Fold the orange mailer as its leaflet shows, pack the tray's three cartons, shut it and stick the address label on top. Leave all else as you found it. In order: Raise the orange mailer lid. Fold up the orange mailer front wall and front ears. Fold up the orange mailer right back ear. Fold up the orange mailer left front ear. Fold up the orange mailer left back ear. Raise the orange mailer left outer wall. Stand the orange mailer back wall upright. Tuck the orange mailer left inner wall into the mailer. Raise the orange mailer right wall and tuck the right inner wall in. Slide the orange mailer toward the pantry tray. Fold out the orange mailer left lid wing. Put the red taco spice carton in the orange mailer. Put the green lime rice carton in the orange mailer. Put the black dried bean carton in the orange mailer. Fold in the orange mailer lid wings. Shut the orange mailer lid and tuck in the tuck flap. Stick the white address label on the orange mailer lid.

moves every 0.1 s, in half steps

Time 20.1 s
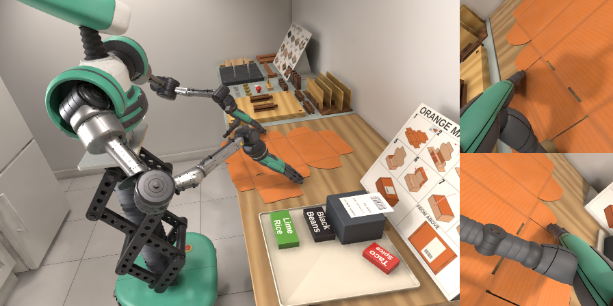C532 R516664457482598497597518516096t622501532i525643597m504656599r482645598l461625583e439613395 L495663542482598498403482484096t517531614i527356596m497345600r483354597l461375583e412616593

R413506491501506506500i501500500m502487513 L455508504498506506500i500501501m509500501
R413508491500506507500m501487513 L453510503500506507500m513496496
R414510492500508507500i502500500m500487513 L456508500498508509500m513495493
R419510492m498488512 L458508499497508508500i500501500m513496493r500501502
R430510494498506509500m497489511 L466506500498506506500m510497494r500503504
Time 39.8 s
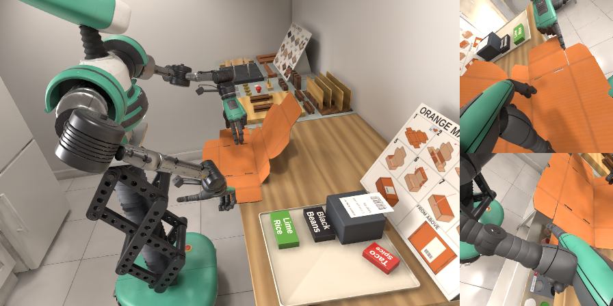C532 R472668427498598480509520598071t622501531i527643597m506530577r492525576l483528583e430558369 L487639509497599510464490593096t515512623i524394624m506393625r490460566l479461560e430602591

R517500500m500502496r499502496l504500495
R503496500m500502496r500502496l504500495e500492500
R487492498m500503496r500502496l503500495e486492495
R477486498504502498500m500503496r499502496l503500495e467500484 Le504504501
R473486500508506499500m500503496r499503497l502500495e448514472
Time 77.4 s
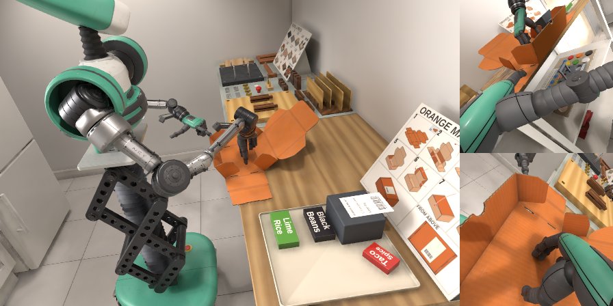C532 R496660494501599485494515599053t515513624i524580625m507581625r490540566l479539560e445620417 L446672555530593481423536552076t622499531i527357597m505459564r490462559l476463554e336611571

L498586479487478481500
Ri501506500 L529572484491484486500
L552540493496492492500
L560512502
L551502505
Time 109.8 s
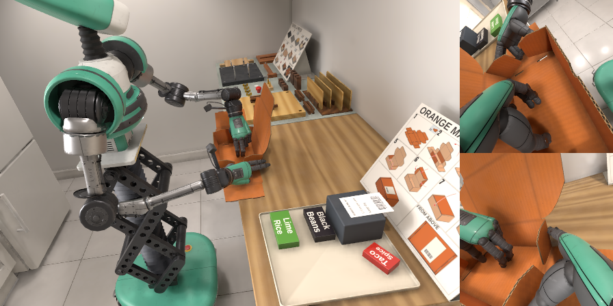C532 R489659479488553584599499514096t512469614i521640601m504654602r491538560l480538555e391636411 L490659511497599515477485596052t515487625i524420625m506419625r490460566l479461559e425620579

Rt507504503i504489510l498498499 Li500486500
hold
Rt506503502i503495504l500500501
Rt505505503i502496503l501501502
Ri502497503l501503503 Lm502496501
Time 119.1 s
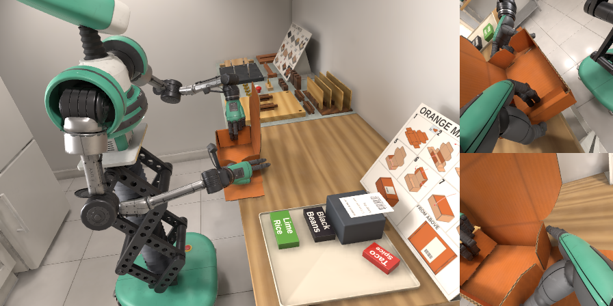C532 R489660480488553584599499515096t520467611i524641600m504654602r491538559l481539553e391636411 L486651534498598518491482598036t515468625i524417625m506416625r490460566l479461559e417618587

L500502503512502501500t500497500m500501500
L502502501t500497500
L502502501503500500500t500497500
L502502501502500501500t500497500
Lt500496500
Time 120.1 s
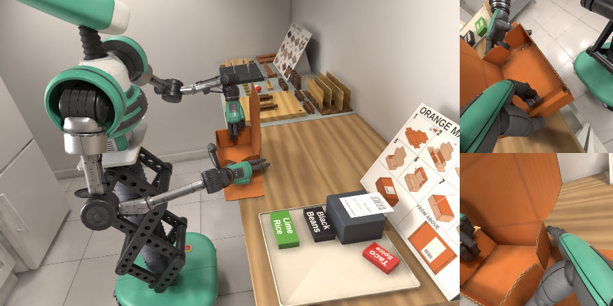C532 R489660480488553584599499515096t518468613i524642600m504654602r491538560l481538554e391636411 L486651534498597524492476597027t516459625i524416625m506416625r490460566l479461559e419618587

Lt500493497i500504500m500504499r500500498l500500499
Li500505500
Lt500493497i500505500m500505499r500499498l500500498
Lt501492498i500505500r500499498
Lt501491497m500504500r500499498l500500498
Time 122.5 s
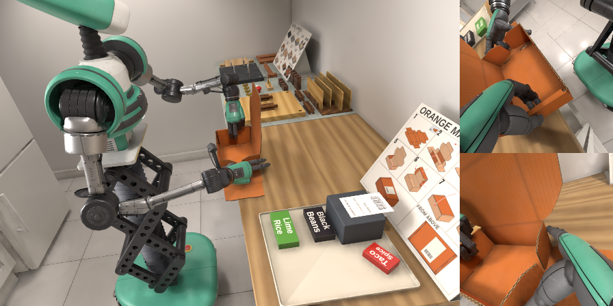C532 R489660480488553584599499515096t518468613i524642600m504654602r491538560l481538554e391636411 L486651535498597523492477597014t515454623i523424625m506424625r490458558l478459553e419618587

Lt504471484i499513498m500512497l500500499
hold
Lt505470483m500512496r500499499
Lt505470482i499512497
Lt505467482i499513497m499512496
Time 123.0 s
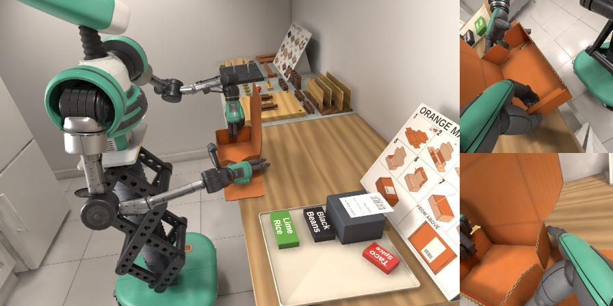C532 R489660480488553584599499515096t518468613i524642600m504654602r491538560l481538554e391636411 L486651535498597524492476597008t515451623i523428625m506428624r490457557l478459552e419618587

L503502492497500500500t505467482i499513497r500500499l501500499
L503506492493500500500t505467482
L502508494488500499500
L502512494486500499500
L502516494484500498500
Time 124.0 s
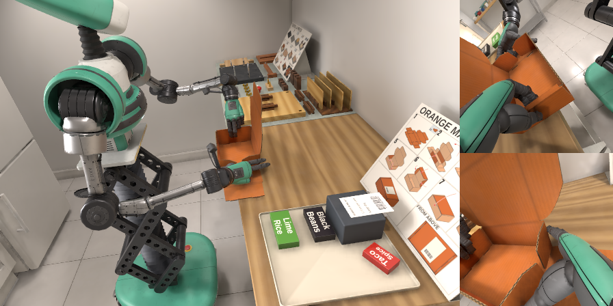C532 R489660479488553584599499515096t518468614i524642600m504654602r491538560l481538554e392636411 L486652536502600505493496600003t515450623i523431624m506431623r490456557l479459551e413619589

L502530497
hold
hold
L501532498496498505500t503477488i499507498m500506498r500501499
L502534501495498506500t501494498i500502500m500501500r500501500
Lt500501500i500499500m500499500r500501500
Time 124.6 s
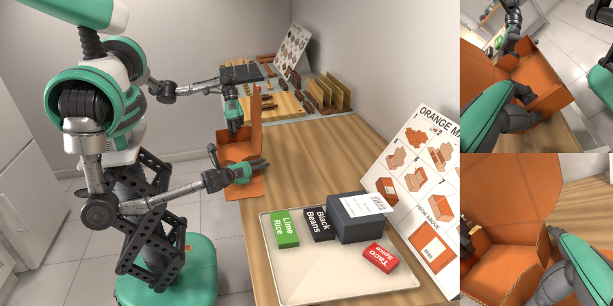C532 R489660479488553584599499515096t518469614i524642600m504654602r491538560l481538554e392636411 L486652536503600502493498600004t515450624i523431624m506431623r490456557l479459551e411620589

L502534501t500501500i500498500m500498500r501500500
L500534503t500500499i500497500m500497500r500500501
L501534506t500500498i500497500m500497500
L501534506t500507498i500493501m500493501r500502503l500501501
Lt500515498r500501504l500501503
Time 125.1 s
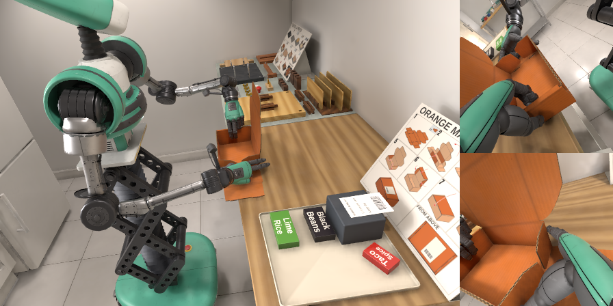C532 R489660479488553584599499515096t518469614i524642600m504654602r491538560l481538554e392636411 L486653535503600500492500600014t515457624i523427625m506427624r490456556l478459551e411620589

Lt500521498i500497500m500496501r500502507l501503504
Lt500514501m500500501r499503512l501501506
Lt500506502i501503500m500502501r499502513
Li501503501m500504501r499501512l500500503
L499534504503500510500i500504501m500504500r500499511l500500502
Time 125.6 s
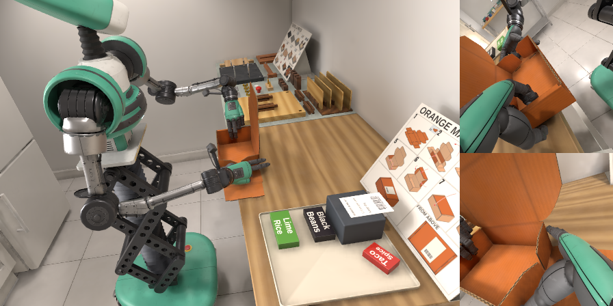C532 R489660479488553584599499515096t518469614i524642600m504654602r491538560l481538554e392636411 L486653535504600500492501600034t515475624i524426625m506425625r490461563l479461558e410620589

Li500504500m500505500r500498511l500500502
Li500505500m500504500
Lt500503500i500502500m500501500
L500530500t500509500i500494500m500494500r500496509
L500520500t500512500i500488500m500490500
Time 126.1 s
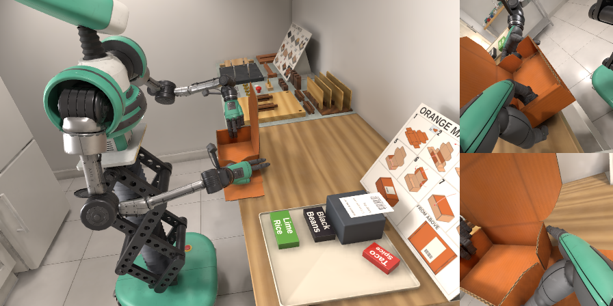C532 R489660479488553584599499515096t518469614i524642600m504654602r491538560l481538554e392636411 L486653536505600499491502600033t515477625i524429626m506428625r490462566l478461559e410620590

L501508498
L504494498i500495500r499496506
R500512500 L504478498506500509500r499496504
R499502492 L504466498508500506500r499497503
R499486482 L504450495510500503500r500501497
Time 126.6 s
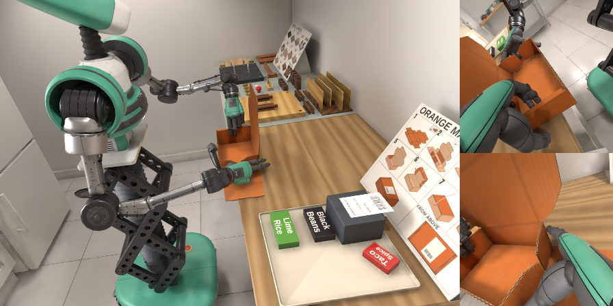C532 R489659479487553584599500515096t517470614i524642600m504654602r491538560l481538554e391636410 L486649536500600502491498600052t515486624i524419626m506420626r490457574l479461559e413619590

R498468469t499498499l498499500 L502438491513500502500r500502495
R493446455i501501499 L501438471516498502500
R485430442t499497498i502502497 L503450442516494502500r500501497
R481440444500500493500i502503496 L503476425513490502500r500500498
R486468468499500492500i502503496 L503494448r500500498
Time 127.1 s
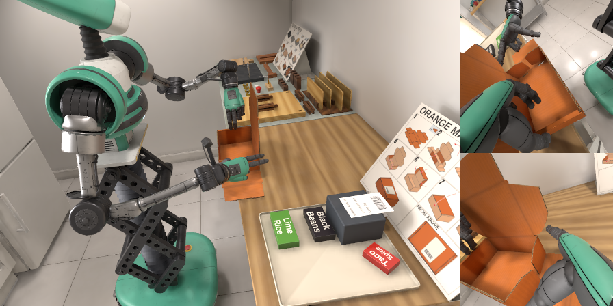C532 R487646468488551585599500515096t516468613i525642599m504654602r490537559l478537555e387633403 L486636526498599514488486598052t515487624i524419626m506420626r490459569l478461559e423616585

R494494491i502504495 L501504481
Ri502504495 L502502501500500500500r500501498
R500502503500500500500i501503496
Ri500501498
hold
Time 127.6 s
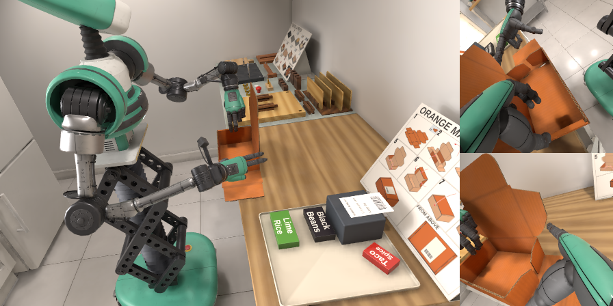C532 R486645467489552585599498515096t516468613i527645596m504654602r490537559l478537555e386632402 L487636524498599515487484598052t515487624i524419626m506420626r490460566l478461559e425616584

R496498495500500497500i500502498 L500502490500498500500
R488496486495502489500 L501510468503496500500
R479498477493504480500 L500528456503494500500
R475506477490504470500t499501501i500499501 L500558466503496500500
R473514480489504465500i500498503 L499578484
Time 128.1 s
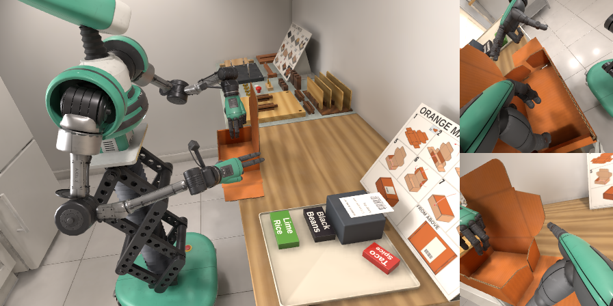C532 R484645464496556583598488513096t516468613i527646594m504654602r490537559l478537555e379631402 L487640518497599517484483597052t515487624i524419626m506420626r490460566l478461559e425618580

R472516484489502465500 L498578496
R471516486489502465500 L497564500
R471516486489504465500i500500499 L499548502
R470518483489504465500t500498499i500501498 L500534500
R470518483489504465500i500500499 L500526500
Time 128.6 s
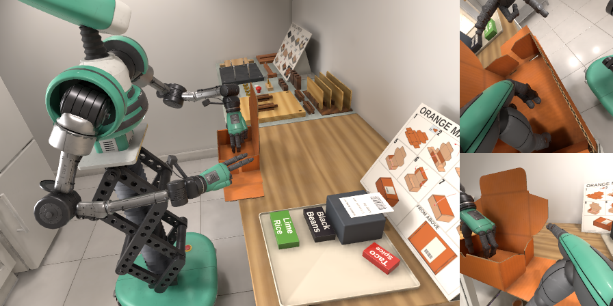C532 R476650459519562576589457513096t516471615i527644596m504654602r490537559l478537555e364627407 L487657517497598517484483597052t515487624i524419626m506420626r490460566l478461559e421622580

R470518483487502463500i500499501 L500520500
R472520484486504465500e459488539 L500514500
R472520484488504466500e464488533 L500516503
R475520484489504465500e469488532 L499516504
R475518484487502463500e474492535
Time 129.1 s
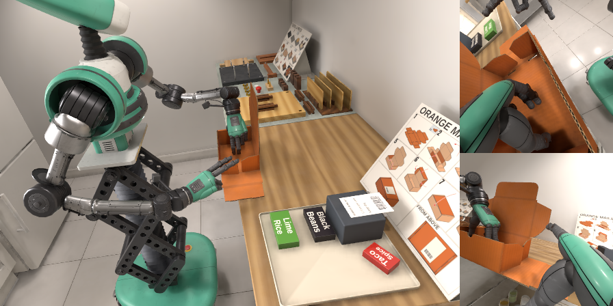C532 R470654455539561569575435516096t516472616i527643597m504654602r490537559l478537555e353624417 L487659516498599515484484597050t515487624i524422625m506421625r490460566l478461559e420622579

R475518484487502463500e480492535 Li500497500m501498500
R473520485487504463500e484496533
R473520485489504465500e487496528 Li500496501
R475520487488504466500e491498518 L499514504m501497501
R478516486488504469500e497498508 Li499496501
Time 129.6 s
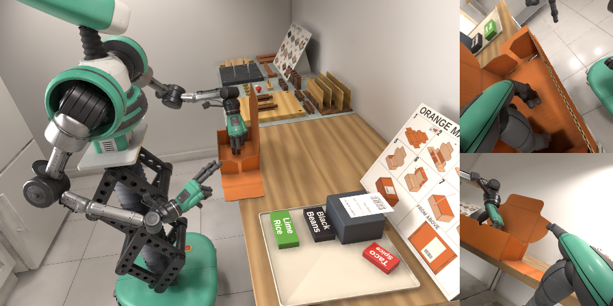C532 R464658450559552561551417521096t516472616i527643597m504654602r490537559l478537555e349623425 L487659516498599515484485598050t515487624i524421625m507421625r490460566l478461559e420622580

R482516487490502473500e499500502
R485512489492502477500e502502507 Li499495501
R490510493495502484500 Lm500497501
hold
Li500494501
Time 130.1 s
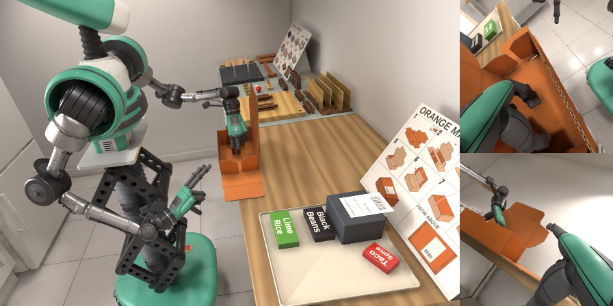C532 R460661448571543556534410527096t516472616i527643597m504654602r490537559l478537555e349623427 L487659516498599515484485598051t515487624i523421625m507420625r490460566l478461559e420622580

hold
Li500494500
Rt500497498i500500501 Li500493500
Rt499500500i499493508m500495505 Lm499498501
Rt500507504i499485515m501483514r500501501l501501501
Rt499514507i498469523m502466520r500501503
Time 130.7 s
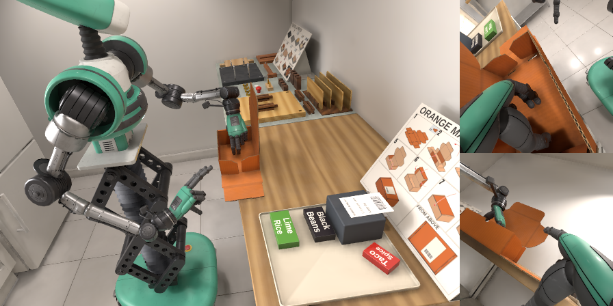C532 R460661448570543556534410527096t516475618i526633608m505643611r490538559l479538555e350623427 L487659516498599515484485598051t515487624i523421625m506420625r490460566l478461559e420622580

Rt500515507i498469520m502462518r500502506l501501504 Li500493501
Ri498478512 Li500492501
Rm500484503
hold
Rr500501501l500501501
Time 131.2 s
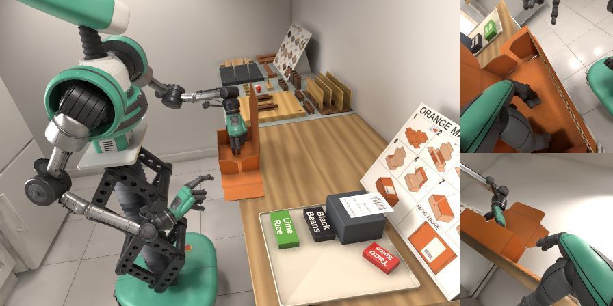C532 R460661448570544556534410527096t516487623i524607624m506606625r490540565l479539559e349623427 L487659516498599515484485598051t515487624i523421626m506419625r490460566l478461559e420622580

Rr500501501 Li501491500
hold
hold
hold
Li501490500
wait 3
R504524508504502495500 L500518503i501490500
R507550520507506490500e527524517
R512578531512512484500e548538523
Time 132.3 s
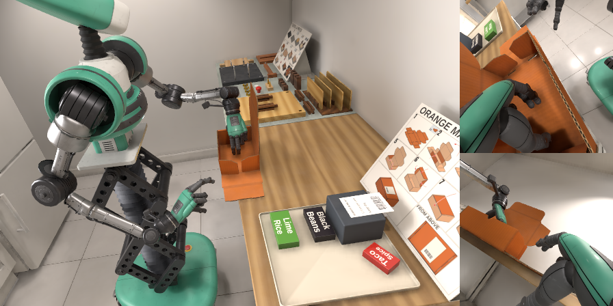C532 R460667450574538555531408523096t516488623i524607624m506606625r490540566l479539560e352625429 L487659516498599515484485598051t515487624i523421625m506419625r490460566l478461559e420622580

R516592536514514481500e567546517 Li501489500
R530588540515514479500e587550519 L500518503
R547574534512512484500e598548515
R557546524507506490500e583534511
R558520513e559522504
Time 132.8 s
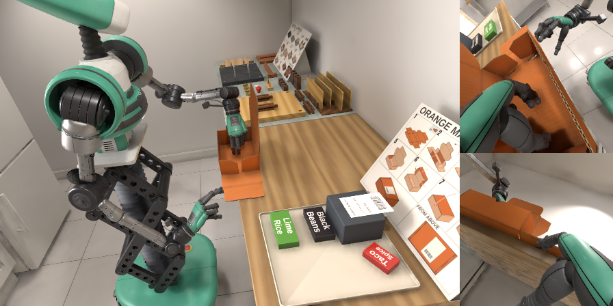C532 R469683457583521551518402511096t516488623i524606624m506606625r490540566l479539560e373636433 L487659516498599515484485598051t515487624i524421625m506419625r490460566l478461559e420622580

R550506507500500500500e539512501 Li501488501
R539500504 L500518503506498502500
R523490499
R511478495 Li501488500
R505470494
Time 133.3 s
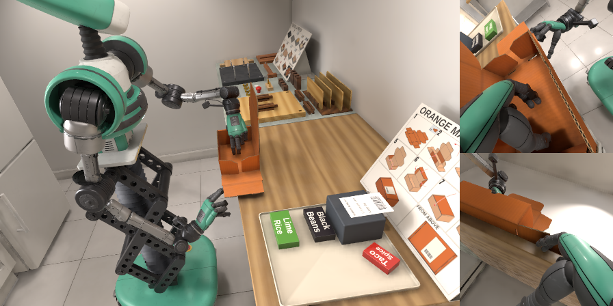C532 R477682458584521551518402511096t516488623i524606624m506606625r490540566l479539560e378638433 L487659516498599515484485598051t515487624i524421626m506419625r490460566l478461559e420622580

R507464498 Lm500499501
R509462502m500501500 Li501487500
R510462507m500502500e478494496
R506464512e479492492
R505466516e480492493
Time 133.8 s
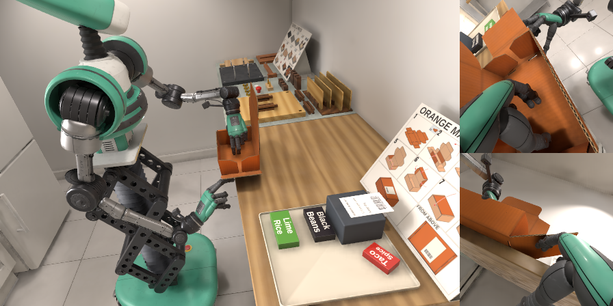C532 R478672459583521551518402511096t516488623i523602625m506607625r490540566l479539560e372636432 L487659516498599515484485597051t515487624i524421625m506419625r490460566l478461559e420622580

R503472517
R504480515i501505498
R502488507i501506498 Li500486500
R503496502i501507498m500499500
Lm499500501
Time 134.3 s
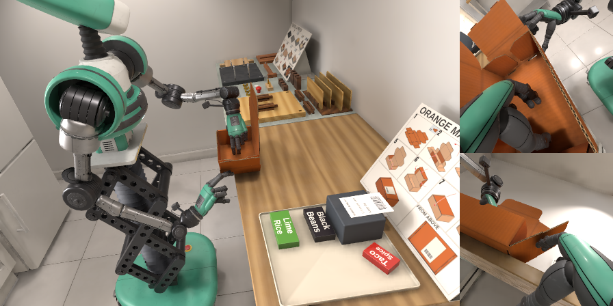C532 R478668461583521551518402511096t516488623i523604625m506607625r490540566l479539560e369635433 L487659516498599515484485597051t515487624i524421625m506419625r490460566l478461559e420622580

Ri502506498
hold
Li500485500m500500501
hold
hold
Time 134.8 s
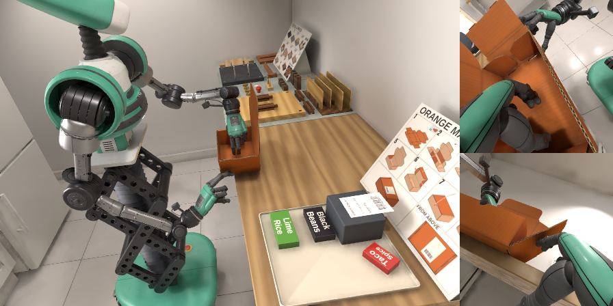C532 R478668461584521551518402511096t516488623i524606624m506606625r490540566l479539560e369635433 L487659516498599515484485598051t515487624i524420625m506419625r490460566l478461559e420622580

R504494498498496503500t499510501i500496501m500495500
R505488496492490507500t499515501i500490501m500489500 Li500486499
R505480494490486510500t500515501i500486501m500488500
R506478492489484512500t500513500i501488500m500488500 Li500490499
R506476492488482513500t500512500i501489500m500488500
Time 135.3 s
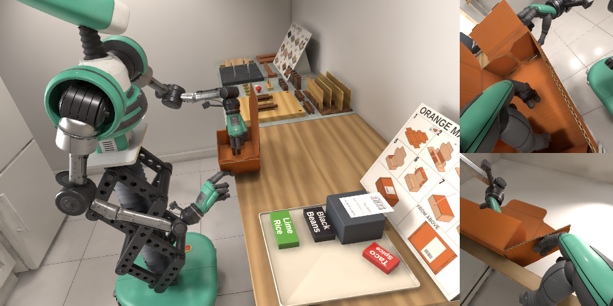C532 R479665460577529556523404518073t515504624i523591625m506593625r490540566l479539560e367634426 L487659516498599515484485598053t515487624i524417625m506420626r490460566l478461559e420622580

R509476492488482513500t500507500i501489500m500488500 Li500491500m501499500
R509476492488484513500t500505500i500495500m500495500 Li500492500
R509478492488484513500i500497500m500495500 Li500492501
R509476492488482513500t500504500m500499500e513482428 Li500493501
R509476492488482513500t500510499i500497499m500496499r500500498l500500498e518478424
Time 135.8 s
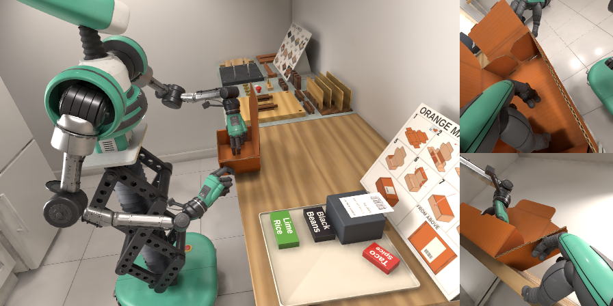C532 R480659458562545564530411534052t515514624i523579625m506582625r490540566l479539560e368630410 L487659516498599514484485598053t515487624i524417625m507419625r490460566l478461559e420622580

R509476492488484513500t501516498i500494499m500493499r500500497l500500497 Li499494501
R508476493489484512500t500498500i500502500m500499500r500500501l500500501 Li499494501
R511478498490484510500i501505501l500500502 Li499495501m499500500
R514478501490484507500i501508501r500500502l500500502
R518476503488484506500i501506500 Li500495500
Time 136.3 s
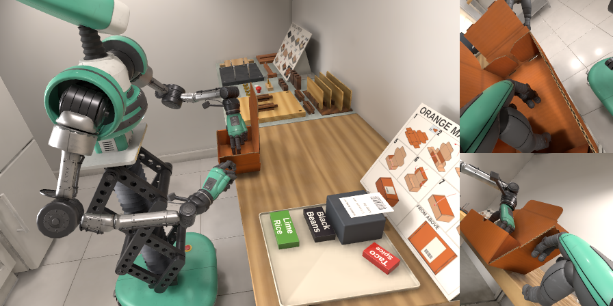C532 R481654457548557567532418547051t515514624i524580626m506580625r490540566l479539560e375625394 L487659516498599514484486598053t515487624i524418626m506419626r490460566l478461559e420622580

R518474503487482508500
R518472506487482508500 Li500495500
R518474506487482508500i500503500 Li500496500
R518474506487480508500e560466452
R517474507487480508500i500502500e562464456 Li499497500
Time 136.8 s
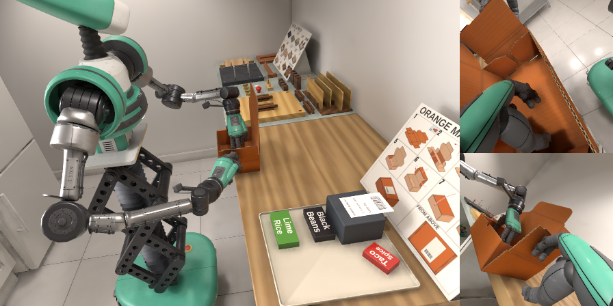C532 R484647458533567566529426561053t515514624i524582625m506580625r490540566l478539560e388617381 L487659516498599514484485598052t515487624i524418625m506420625r490460566l478461559e420622580

R517474507488480506500e560466465
R517474510488482506500 Lm501500500
R517476517488482506500
R515478526486480505500 Li499498501
R516480529488480503500i500501500
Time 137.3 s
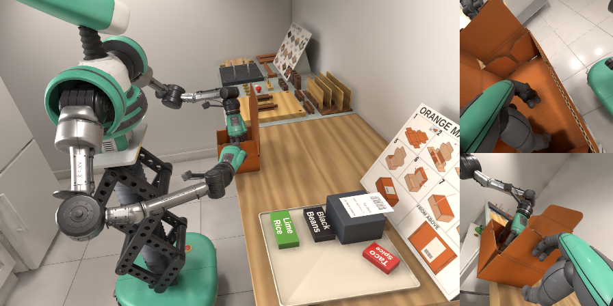C532 R487642462518576563521435573053t515513624i524581625m506580625r490540566l478539560e403610375 L487659516498599515484485598052t515487624i524418625m507420625r490460566l478461559e420622580

R516480529488480503500
R514482528488482503500
R514484528489482502500 Li500498501
R511490535492482501500i500500501 Li500499501
R510498544494480501500
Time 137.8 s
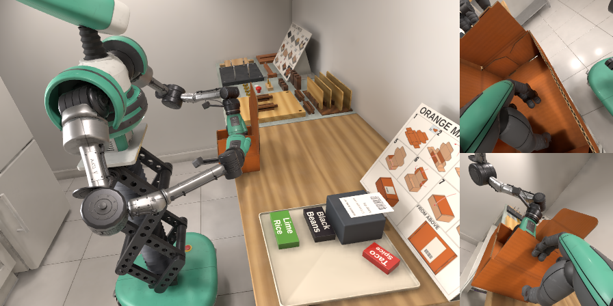C532 R490638469507581558509442581052t515513624i524580626m506580625r490540566l478539560e416610378 L487659516498599514484485598052t515487624i524419625m507420625r490460566l478461559e420622580

R508506550494480501500
R508514550492480501500
R507520545487484501500i500504500
R506524536483486500500i500505500
R504526528481490499500i500505500
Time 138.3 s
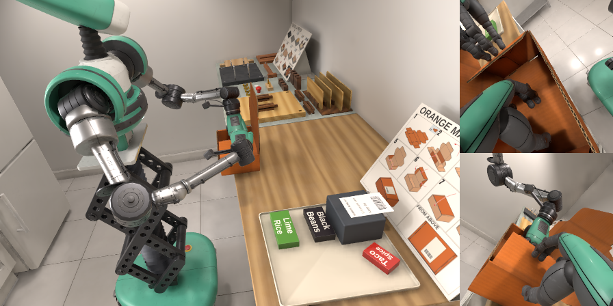C532 R491643479498587550497450587052t515513624i523580626m506580625r490540566l478539560e428613386 L487659516498599514483485598052t515487624i524419626m507420625r490460566l478461559e420622579

R505526521478494499500i500504500
R502524514478498499500 Li499499501
R503522510478500499500i500499499
R502520507478500499500i500498500
R502520504477500498500i500498500e519484501
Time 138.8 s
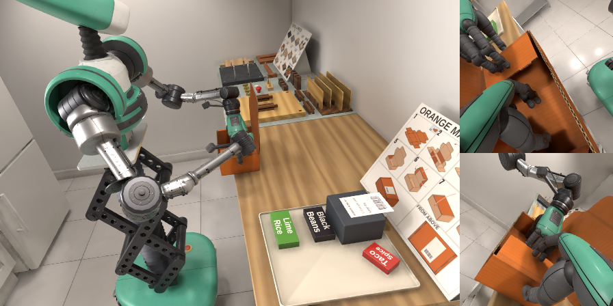C532 R491648481498594533494467594052t515513624i523581625m506580625r490540566l478539560e434612389 L487659516498599514484486598052t515487624i524419626m507420625r490460566l478461559e420622579

R502518501477500498500
R503516500478500499500m501500501 Li499500500
R503514500483500500500
R503512500487500501500
R503508500493500500500
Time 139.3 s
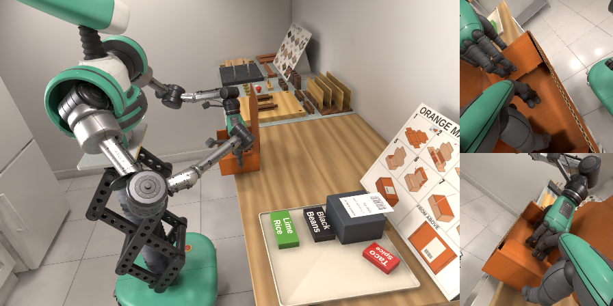C532 R491652480499598518494482598053t515513624i523581626m507581625r490540566l478539560e437609390 L487659516498599514484486598052t515487624i523419625m507420625r490460566l478461559e420622579

Li500501500
hold
Rm499499500 Lm499500500
Rt500503500i500497500
Rt500505500i500495500
R502502501497500500500i501500500
Rt500504500i500501500 Li500501501
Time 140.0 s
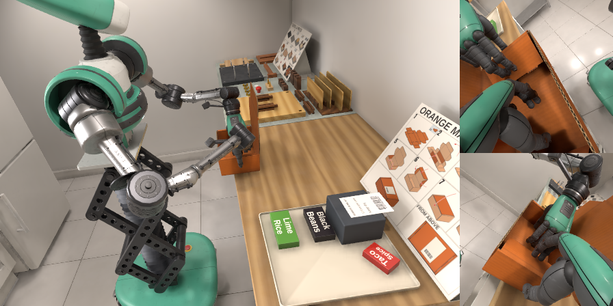C532 R491652480499598517494483598048t515517624i524579626m506581626r490540566l478539560e438609390 L487659516498599514483485598052t515487624i524419625m506420625r490460566l478461559e420622579

R503502500496500499500t500504500
R503504500494500501500 Lm500499501
R503504500493500500500t500503500 Lm500499500
R503502500492500501500t500503500m500499500 Li499502501
R503502500488500499500t500503500
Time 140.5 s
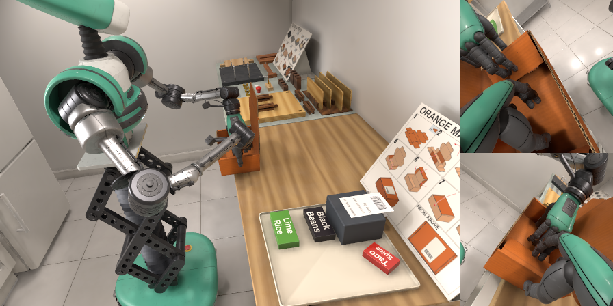C532 R491652480499599513494487599045t515522624i524581626m506582626r490540566l478539560e439608391 L487659516498599514483485598052t515487624i524419625m506420625r490460566l478461559e420622579

R503504500486502499500t500503500m500499500
R500504500481500499500t500503500m500499500
R500504500478500499500 Lm500501500
R500504500478500499500t500503500m500499500
R501504498478500499500
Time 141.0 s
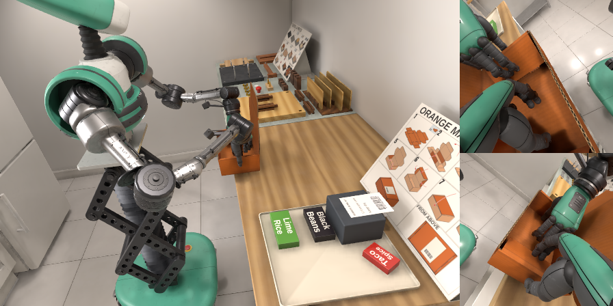C532 R491652479500600499494501600042t515525624i523581626m506582626r490540566l478539560e442607393 L487659515498599514483486598052t515487624i524420626m506419625r490460566l478461559e420622579

R500504497478500499500t500502500
R500504497478500499500t499502500m500499500
R500504500481500499500t499502500
R501504498484500498500t500502500 Li500502500
R501504498487500501500t500502500
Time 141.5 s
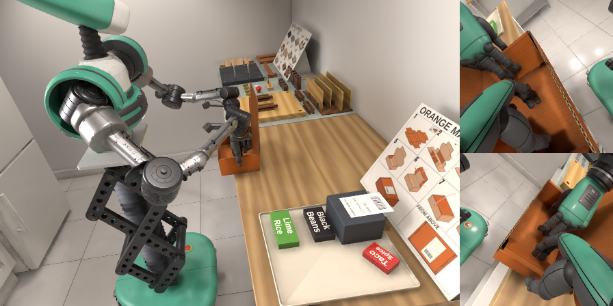C532 R490653478502598481495519598038t515529624i523581626m506582626r490540566l478539560e446605396 L487659516498599514484486598052t515487624i524419626m506420625r490460566l478461559e420622579

Rt500502500
Rt500502500
Rt500502500
Rt500502500
hold
Rt500502500
Li499502501
Rt500502500
Rt500502500
Rt500502500
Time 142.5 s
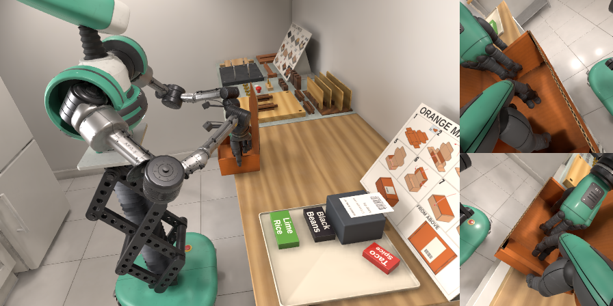C532 R490653478501598478495522597034t515534624i523581626m506582626r490540566l478539560e447605397 L487659515498599514483486598051t515487624i524420626m506420625r490460566l478461559e420622579

Rt500505498i500496500m500496499
Rr500500498l500500498 Li499502500
Rm500495499
Rt501505498i500496499r500501498
Rt501506498i500496499r500501498l501500498
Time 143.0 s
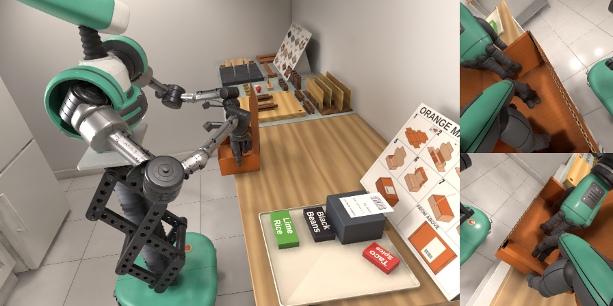C532 R490653477501598478495522597030t515535623i523579625m506580625r490541564l478539558e447605397 L487659515498599514484486598051t515487624i524420625m506420625r490460566l478461559e420622579

Rt501507498i500496499m500496499
Rt501508498i500496500r500500498
Rt501509497i500496500m500495499l500501499
Rt501510497i500495500 Lm501499501
Rt501511496i499494499m500495499
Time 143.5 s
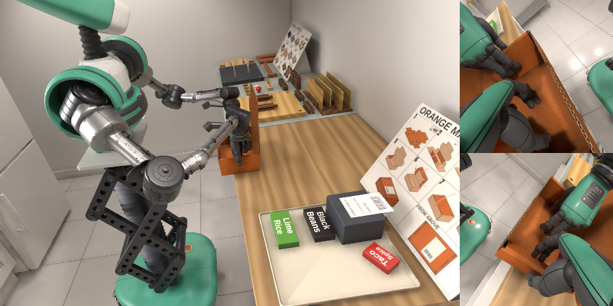C532 R490653477501598478495522597026t515536623i524577625m506578624r490541562l479540556e447605397 L487659515498599514484485598051t515487624i524420625m506420625r490460566l478461559e420622579

Rt501513496m500495499r500500499l500500499
Rt501514495i499494499m500495499
Rt502515495
Rt502516494i500494499m500495499r500501499
Rt502517494i500494499m500495499l500500499
